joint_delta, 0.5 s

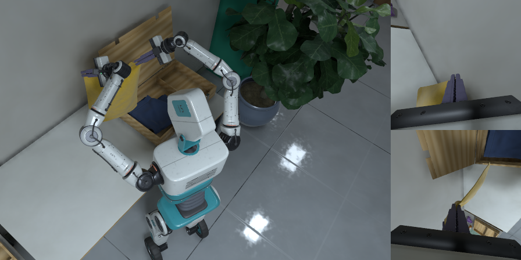R joints 147 15 -121 59 -20 63 109, 549 27 1401, 39 65 -65, -82 -8 -57, 3. L joints 133 30 -86 79 65 -108 130, 576 284 1402, 70 44 -57, 66 -9 75, 3. Torso joints 376. Base. Camera -518 517 2528, 43 -39 -82, -51 -85 13

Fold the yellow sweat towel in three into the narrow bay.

R502503500503500499501497 L500499500501499500500497 B487502402
